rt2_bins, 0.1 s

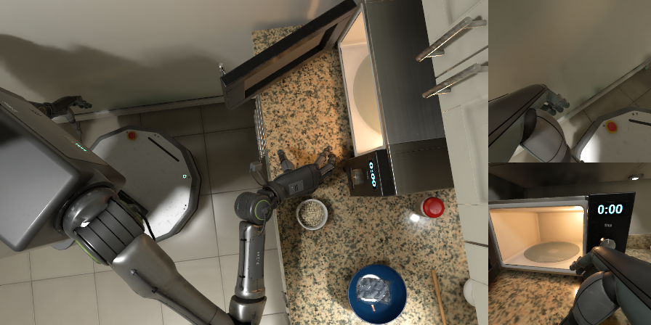R 483 -499 1004, 61 23 -76, 59 -77 24, 114, tips 18 -13 147, 25 124 148, 5 125 149, -15 125 145, -33 123 122. L 125 292 489, -13 -47 -87, -76 -51 39, 114, tips 18 13 147, 25 -124 148, 5 -125 149, -15 -125 145, -33 -123 122. Camera 286 -434 2098, 6 5 -100, 61 -79 0

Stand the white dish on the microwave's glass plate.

0 117 118 130 129 117 117 0 128 128 128 128 128 128 128 128 128 128 128 128 128 128 128 128 128 128 128 128 128 0 128 128 128 128 128 128 128 128 128 128 128 128 128 128 128
